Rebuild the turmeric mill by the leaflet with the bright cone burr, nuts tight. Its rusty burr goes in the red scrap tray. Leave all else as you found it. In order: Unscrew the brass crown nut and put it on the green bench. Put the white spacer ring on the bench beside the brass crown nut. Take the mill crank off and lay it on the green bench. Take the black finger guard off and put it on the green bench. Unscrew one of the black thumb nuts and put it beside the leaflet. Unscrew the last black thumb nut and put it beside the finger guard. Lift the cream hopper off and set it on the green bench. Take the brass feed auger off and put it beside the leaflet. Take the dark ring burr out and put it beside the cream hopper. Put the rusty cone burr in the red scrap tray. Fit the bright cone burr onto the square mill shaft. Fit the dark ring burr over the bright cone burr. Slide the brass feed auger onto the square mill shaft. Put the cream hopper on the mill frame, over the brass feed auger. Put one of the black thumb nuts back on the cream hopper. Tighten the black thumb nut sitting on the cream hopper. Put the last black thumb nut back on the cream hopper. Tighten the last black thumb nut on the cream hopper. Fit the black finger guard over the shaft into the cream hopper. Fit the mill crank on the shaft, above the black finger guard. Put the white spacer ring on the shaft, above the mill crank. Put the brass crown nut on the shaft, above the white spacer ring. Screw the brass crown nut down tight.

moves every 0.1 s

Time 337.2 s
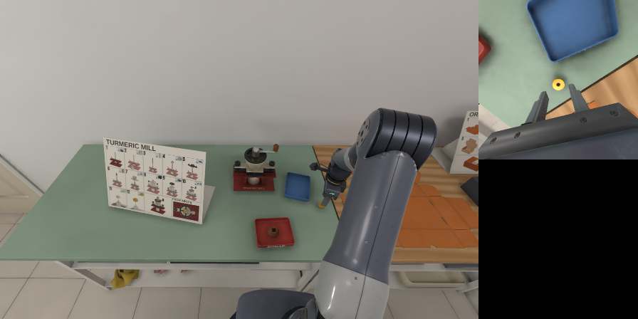C546 R588684368500600500536500593047e568561319

R501512499
hold
hold
hold
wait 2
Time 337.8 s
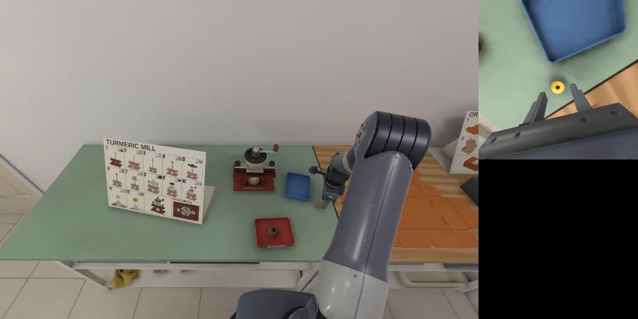C546 R588688368500600500536500593048e569563320

R499499499
hold
hold
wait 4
R500508499
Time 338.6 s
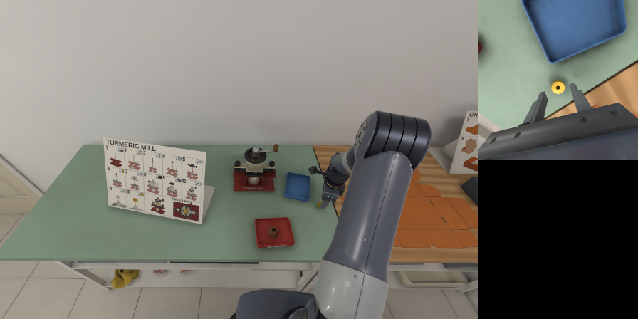C546 R588687368500600500536500593048e569563320

R499516499
R499517499500501500500
R500514499
R500508499
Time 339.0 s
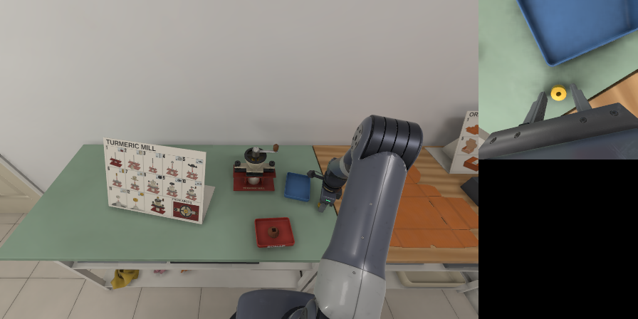C546 R588694368500600500537500593048e570567323

hold
hold
R500500499500500500467
hold
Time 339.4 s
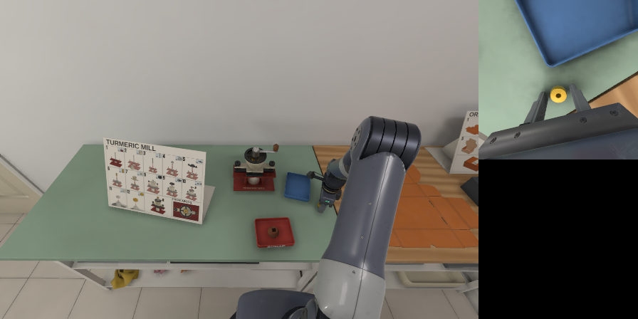C546 R588695368500600500537500593041e570568324

hold
hold
R500499499
hold
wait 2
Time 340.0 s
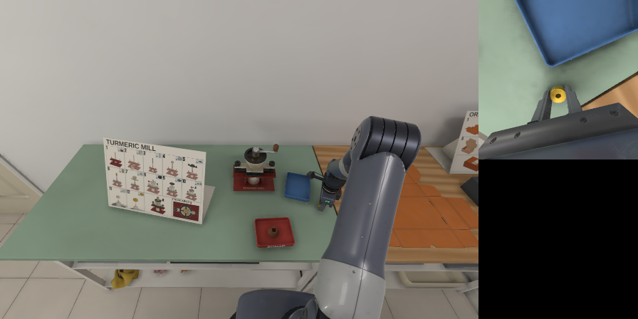C546 R588695368500600500537500593028e570568324

R500492499
R499483500501498500500
R494469502501490500500
R488456505500482500500
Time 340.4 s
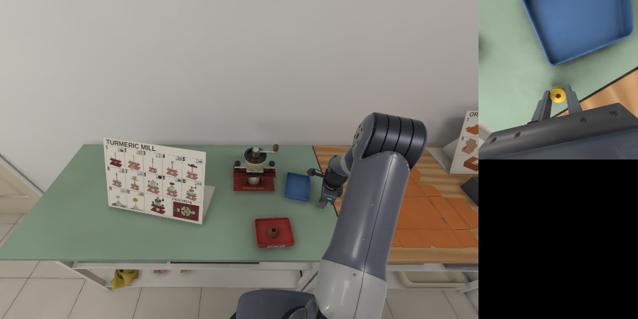C546 R587688369500600501530499595028e568563320

R479451510499475500500
R471452514499470500500
R465455516500468500500
R463459517500468501500
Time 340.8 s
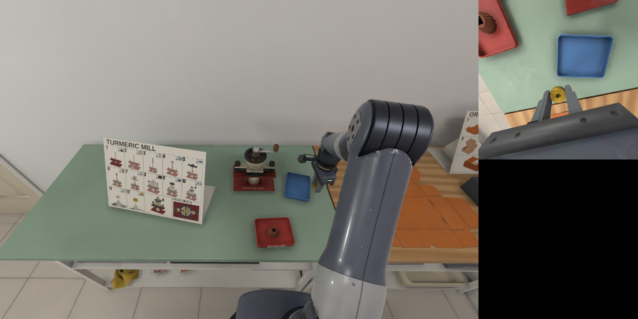C546 R575667374501600500488500599028e558553314

R460461519500468501500
R458463520500468500500
R457465520500468500500
R456467521500468501500
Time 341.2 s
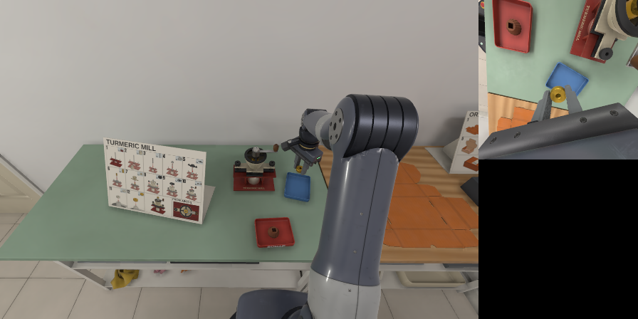C546 R557651383500600500442500581028e549549312

R455470522500468501500
R454472522500468500500
R453475522500468500500
R452478522500468501500
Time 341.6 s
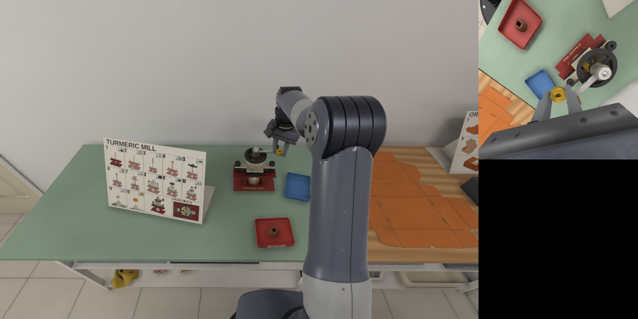C546 R536639393500600500410500543028e540551314

R454487522500471501500
R457494520501475500500
R472504513501485500500
R487510505
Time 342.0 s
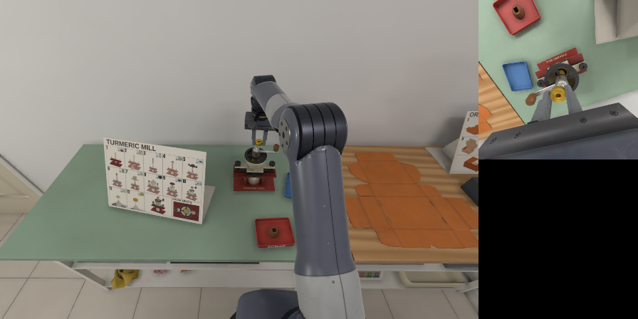C546 R519636401500600500400500509028e532558320

R497508501500499501500
R500502499
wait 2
R501499499
hold
R502499499
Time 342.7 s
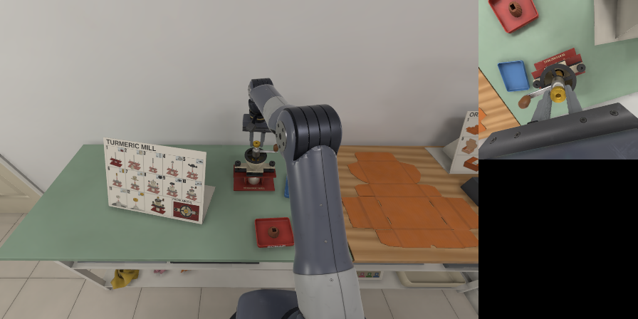C546 R517638402499600500400500508028e531560322

hold
hold
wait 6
R501501499501500500500
R500504499
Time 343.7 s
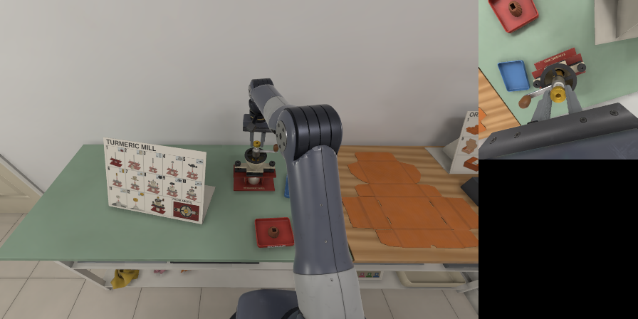C546 R518639402500600500400500508028e531560321

R500504499
R500503499
R501502499
hold
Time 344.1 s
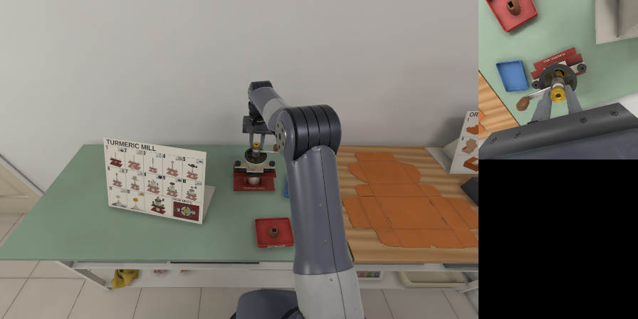C546 R517641402500600501400500508028e531560322

hold
R501500499500525500500
R501500499500550501500
R501500499501557501500
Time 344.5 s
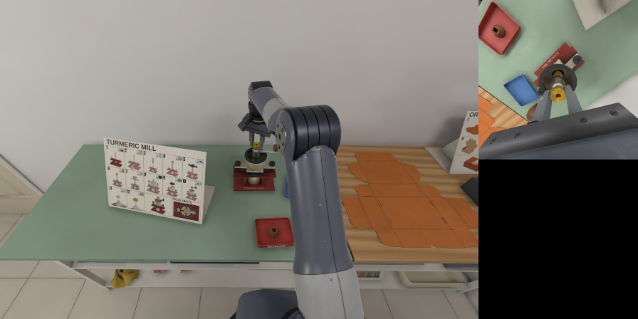C546 R517641402500600501415499553028e531560322

R501500499500557501500
R501500499500559501500
R502500499501559501500
R502500499501558501500
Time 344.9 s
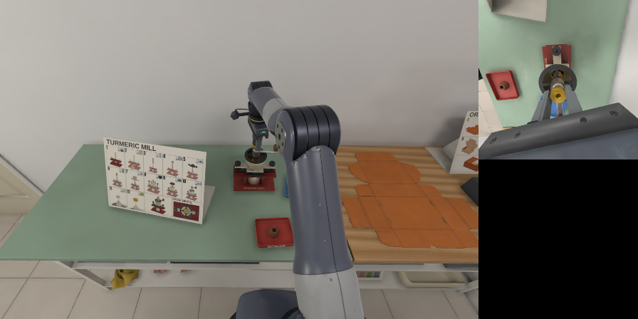C546 R517641402500600500488500599028e531560322

R502500499501559501500
R502500499501558501500
R502500499501559501500
R502500498501559501500
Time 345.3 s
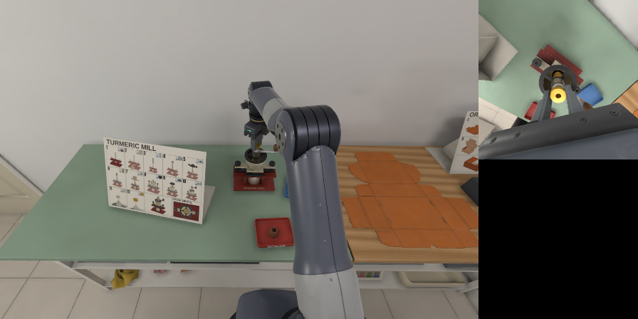C546 R517641403500600501569500572028e531560322

R502499498501559501500
R502499498500559501500
R501499498500558501500
R501499498500558501500
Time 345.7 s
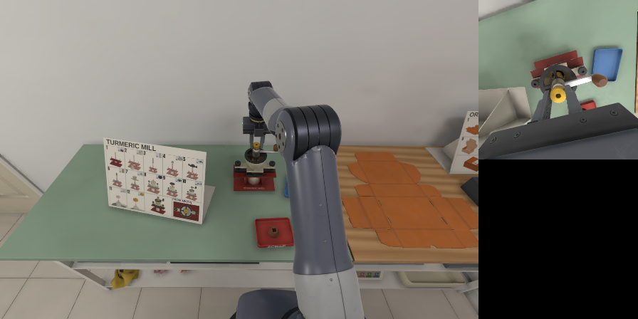C546 R517641402500600501600500490028e531560322

R501499498500558501500
R501499498500558501500
R501499498500559502500
R501499498501558502500
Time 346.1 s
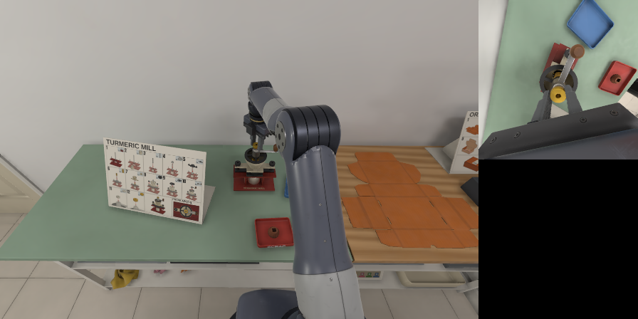C546 R517641402500600500565500424028e531560322

R501498498501559501500
R501498498501558501500
R501497499501559501500
R501497499501559501500
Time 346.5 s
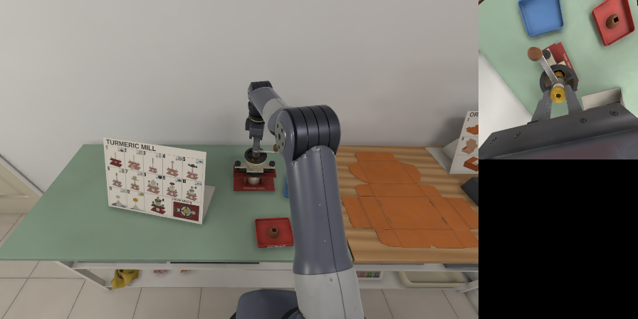C546 R517641402500600500481500402028e531560322

R501497499501558501500
R501496499501559501500
R501496499501554501500
R501496499501533501500
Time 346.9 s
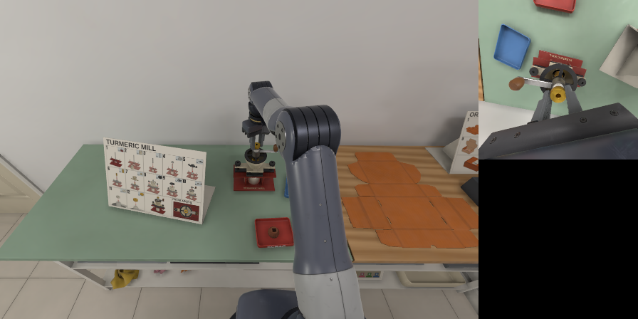C546 R517641402500600500410500456028e531560322

R501496499501512500500
R501496499501502500500
hold
R501496499501500500510
hold
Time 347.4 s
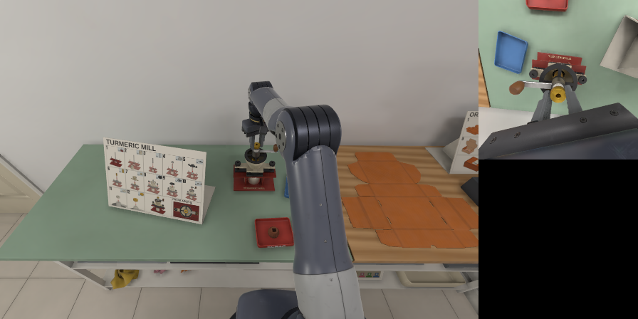C546 R517641402500600501408500460030e531560322

hold
hold
R501501499499496500500
R501501499500475500500
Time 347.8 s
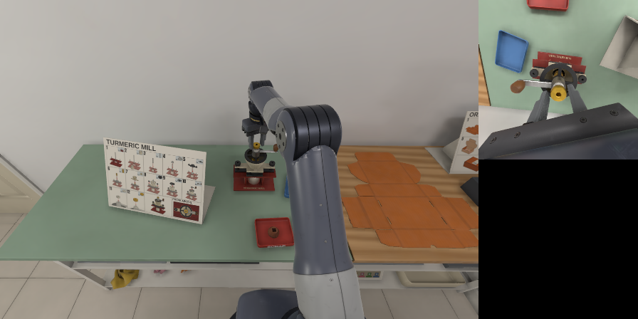C546 R517640403500600501409500458038e531560322

R501502498500453500500
R501501498500444499500
R501500499500443499500
R500499499500441499500
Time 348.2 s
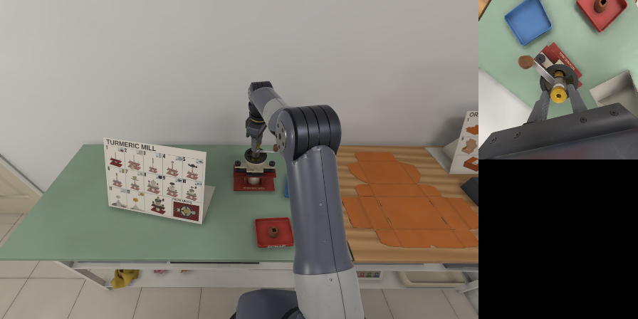C546 R518641402500600501456501410038e531560322

R500499499500441500500
R501499499500442500500
R501499498500442499500
R501499498500441499500
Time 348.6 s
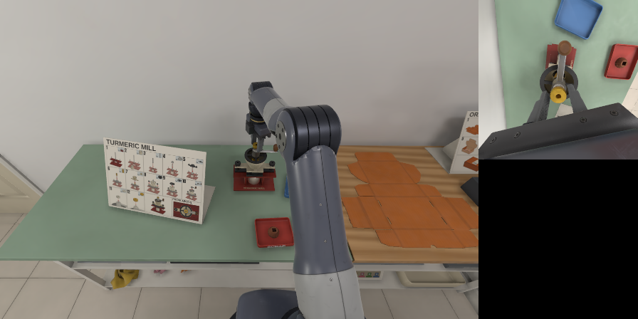C546 R517641402500600501552501414038e531560322

R501499499500442500500
R501499499500442500500
R501499499500441499500
R500499498500442499500
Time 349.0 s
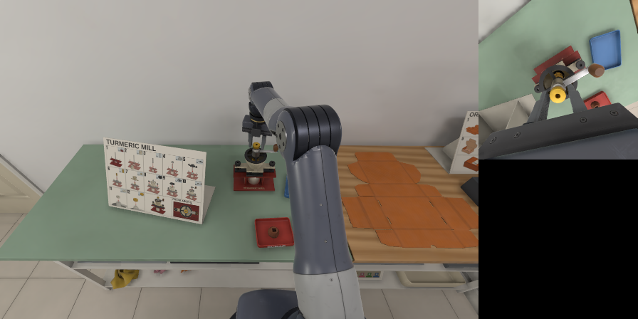C546 R518641403500600501599501486038e531560322

R500499498500441499500
R501498499500441499500
R501498499500442499500
R501499499500441500500
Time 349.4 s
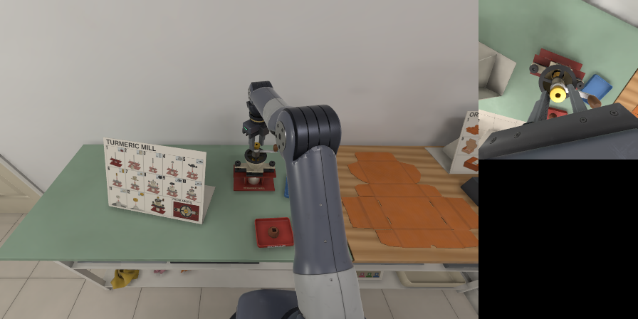C546 R517641402500600501572500569038e531560322

R501499499500442500500
R501499499500441499500
R501499498500442499500
R500499498500442499500
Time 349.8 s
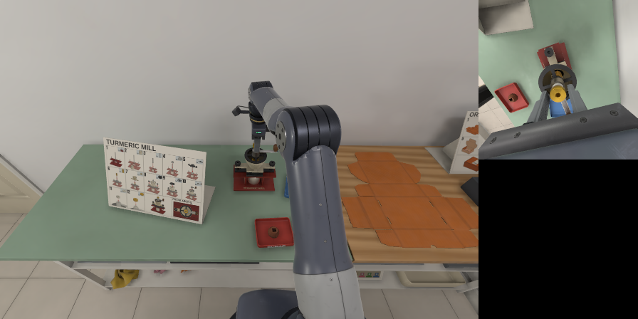C546 R518641402500600501492499600038e531560322

R501499499500442499500
R501499499500442500500
R501499499500442500500
R501499499500442500500
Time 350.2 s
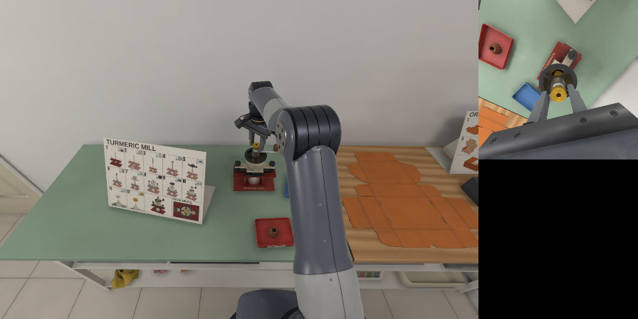C546 R518641402500600500418499557038e531560322

R500499499500446499476
R501499499501466500500
R501499498501488500500
R501499498500498500500
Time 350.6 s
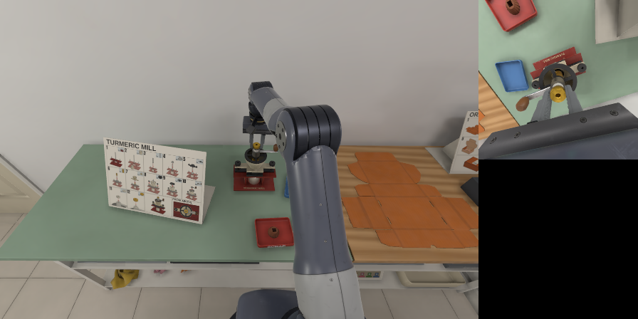C546 R517641403500600501400500507028e531560322

R501499498500505500500
R501499498500526500500
R501499498500547501500
R501499498500557501500
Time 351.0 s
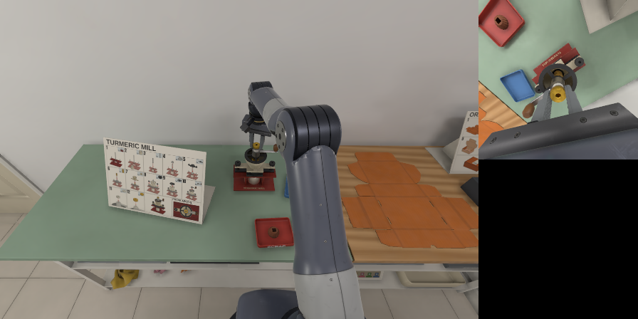C546 R517641402500600501409499543028e531560322

R501499498500559501500
R501499498500559501500
R501499498500559502500
R501499498501558502500
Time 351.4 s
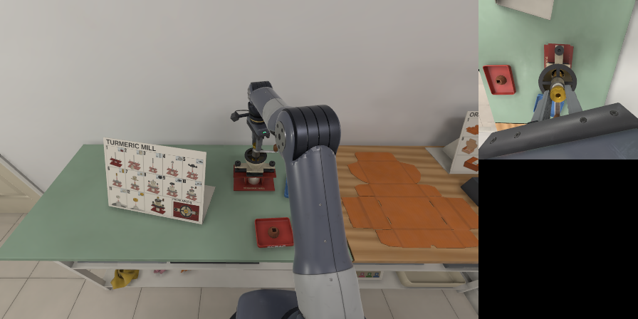C546 R517641402500600500477500597028e531560322

R501499499501558501500
R501499499500558501500
R501499499501559501500
R501499499501558501500
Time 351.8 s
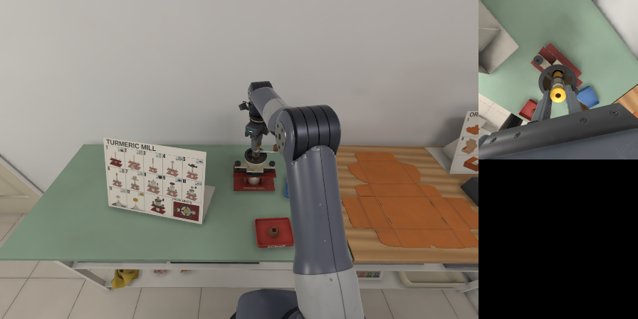C546 R517641402500600501561500579028e531560322

R501499499500558501500
R501499499500559501500
R501499499501559501500
R501499499501558501500
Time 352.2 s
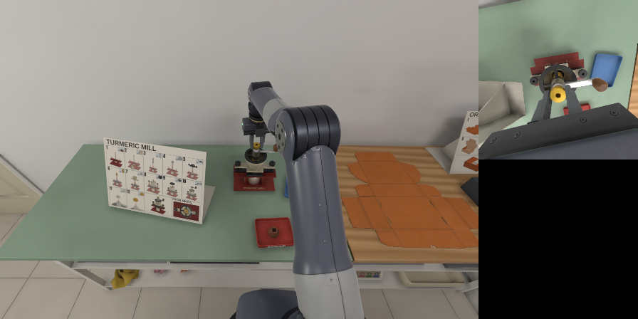C546 R517641402500600500600500503028e531560322

R501499499501559501500
R501499499500559501500
R501499499501559501500
R501499499501558501500
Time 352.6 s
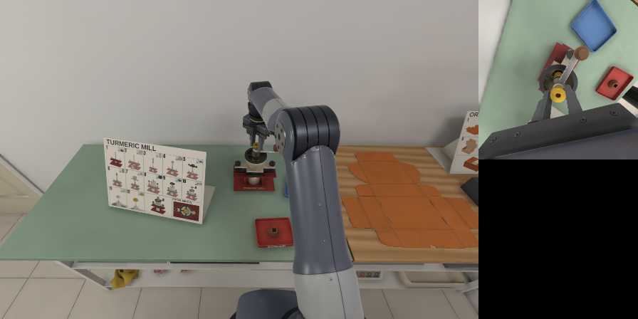C546 R517641402500600500564500423028e531560322

R501499499501558502500
R501499499501559501500
R502499499501559501500
R502499499501559501500
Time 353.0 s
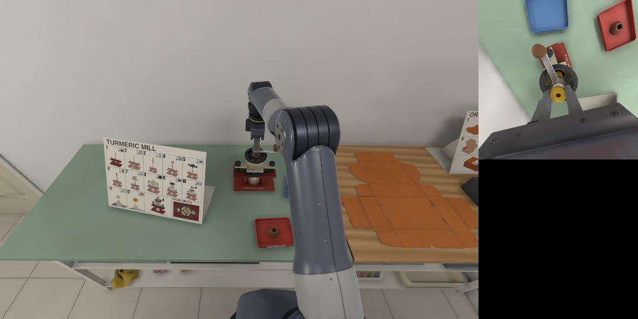C546 R517641402500600500481500402028e531560322

R502499499501558501500
R502499499501558500500
R501499498501555500500
R501499498501533500500
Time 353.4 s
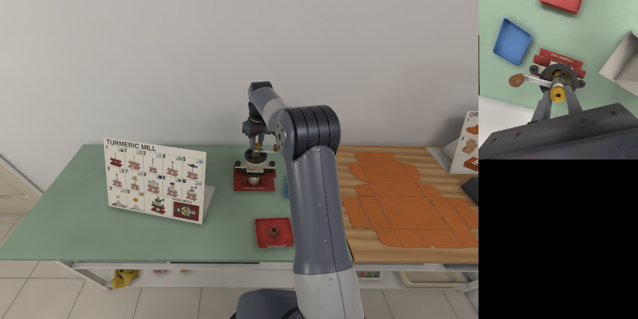C546 R517641402499600501413500451028e531560322

R501499498500511500500
hold
hold
R502499498500500500510
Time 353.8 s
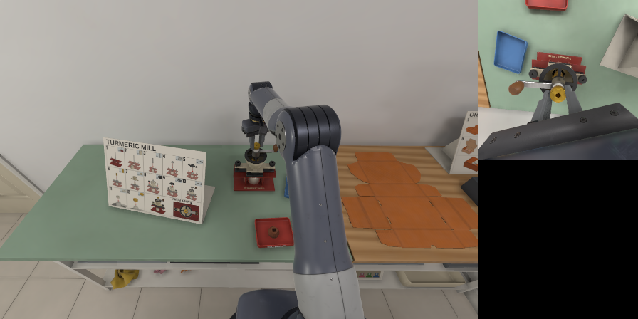C546 R517641402499600501408500460028e531560322

hold
hold
R500499499
R500499499500495500500
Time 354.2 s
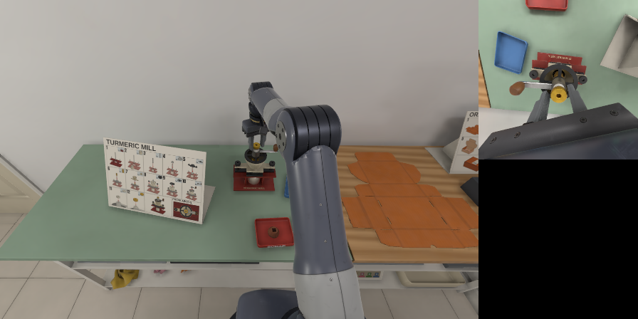C546 R518641402500600501408500460038e531560322

R500499499500475500500
R501499499500453499500
R501499499500443499500
R500499499500441500500
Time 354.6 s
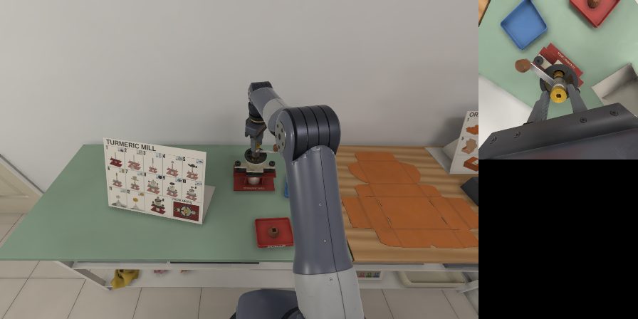C546 R518641402500600501447500415038e531560322

R501499499500442500500
R501499499500442500500
R501499498500442499500
R501499498500441499500
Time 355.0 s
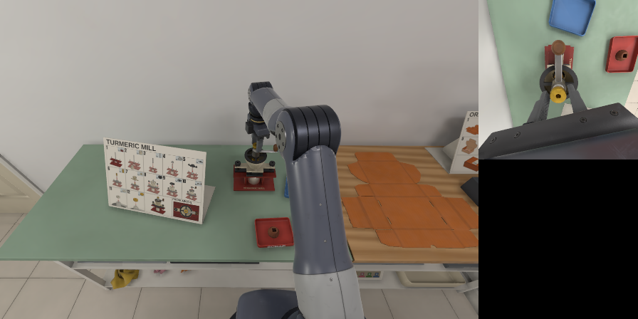C546 R518641402500600501542501409038e531560322

R500499499500441500500
R501499499500442500500
R501499499500442499500
R501498499500441499500
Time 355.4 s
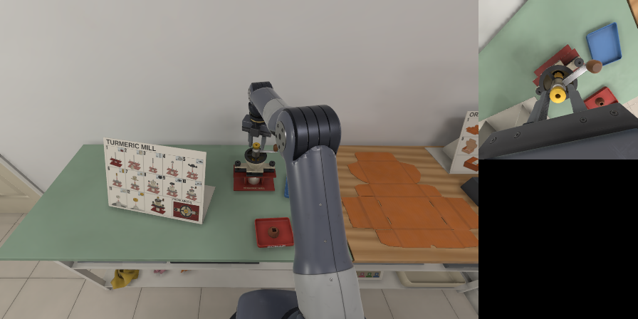C546 R518641403500600501593500464038e531560322

R500499498500441500500
R501499498500442500500
R501499499500442499500
R501499499500441499500
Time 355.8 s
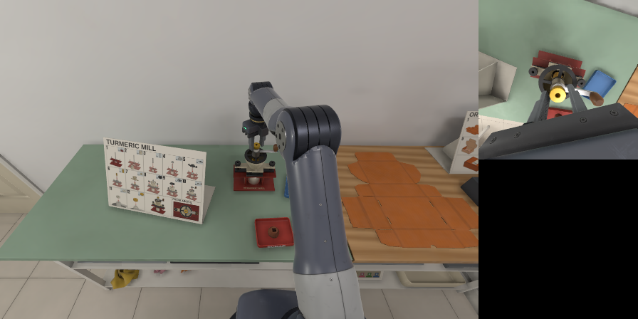C546 R517641402500600501580500560038e531560322

R500499499500442499500
R501499499500441499500
R501499498500442500500
R501499498500442500500
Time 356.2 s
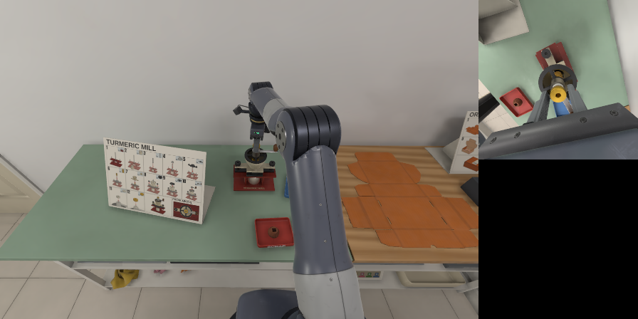C546 R518641402499600500504500600038e531560322

R501499499500441499500
R500499499500441499500
R500499499500442500500
R501499499500442500500
